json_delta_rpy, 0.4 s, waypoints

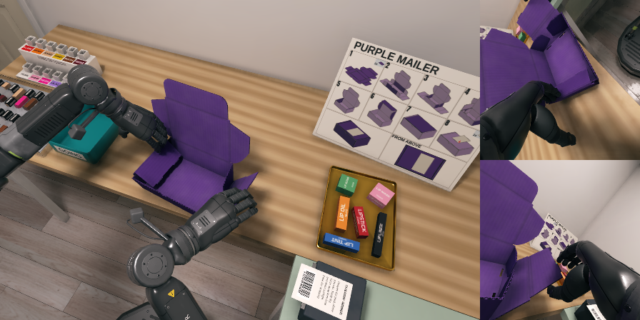R 403 -154 139, 56 -31 -77, 68 -37 64, 51, tips 16 12 125, 21 78 125, 4 79 125, -12 79 122, -27 82 110. L 526 164 93, 20 25 -95, -8 97 24, 83, tips 15 4 124, 21 -97 126, 4 -91 123, -12 -98 122, -28 -98 105. Base. Camera 132 -253 754, 54 18 -83, 34 -94 2

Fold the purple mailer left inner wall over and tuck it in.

{"right": {"position": {"x": -6.7, "y": 24.9, "z": 3.2}, "rotation": {"roll": 5.0, "pitch": 9.2, "yaw": 8.2}, "grip": 0.67, "thumb": {"thumb_x": -0.9, "thumb_y": -7.1, "thumb_z": 0.0}, "index": {"index_x": 0.0, "index_y": 10.7, "index_z": 0.0}, "middle": {"middle_x": 0.0, "middle_y": 9.9, "middle_z": 0.0}, "ring": {"ring_x": 0.0, "ring_y": 10.4, "ring_z": 0.0}, "little": {"little_x": 0.0, "little_y": 9.2, "little_z": -1.0}}, "left": {"position": {"x": -2.7, "y": 2.9, "z": -16.6}, "rotation": {"roll": 2.9, "pitch": 1.3, "yaw": -0.2}, "grip": 0.92, "thumb": {"thumb_x": 0.1, "thumb_y": -0.5, "thumb_z": 0.8}, "index": {"index_x": -1.6, "index_y": 16.0, "index_z": 1.4}, "middle": {"middle_x": 2.1, "middle_y": -27.3, "middle_z": -1.0}, "ring": {"ring_x": 0.0, "ring_y": -0.2, "ring_z": 0.0}}, "base": {"forward": -0.3, "left": -0.3, "turn_left": -0.1}}
